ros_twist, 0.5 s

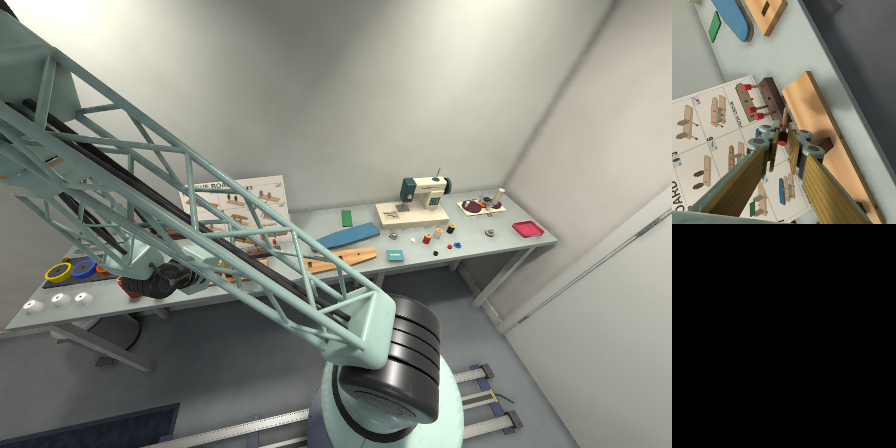R 665 -35 127, 30 -63 -71, -4 74 -67, 13. Base. Camera 30 146 850, 44 -56 -70, -79 -61 0

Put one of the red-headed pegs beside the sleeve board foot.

twist: {linear: {x: -0.057, y: 0.109, z: -0.055}, angular: {x: -0.63, y: 0.82, z: 1.23}}
gripper: {position: 0.000}
cmd_vel: {linear: {x: 0.000, y: 0.000}, angular: {z: 0.000}}
